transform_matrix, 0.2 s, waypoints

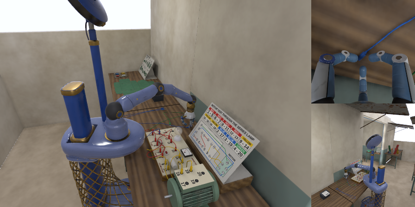R 571 352 22, 0 -1 -100, -15 99 0, 29, tips 0 -22 132, 20 11 133, -20 11 133. Base. Camera 338 -886 909, -4 88 -48, 100 4 1
matrix: -0.988 -0.155 -0.004 0.571 -0.155 0.988 -0.006 0.352 0.005 -0.005 -1.000 0.022; gripper: 0.029; thumb: 0.000 -0.022 0.132; index: 0.020 0.011 0.133; middle: -0.020 0.011 0.133
base: 0.000 0.000 0.000

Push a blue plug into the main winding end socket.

matrix: -0.991 -0.135 0.001 0.567 -0.135 0.991 0.003 0.353 -0.001 0.003 -1.000 0.003
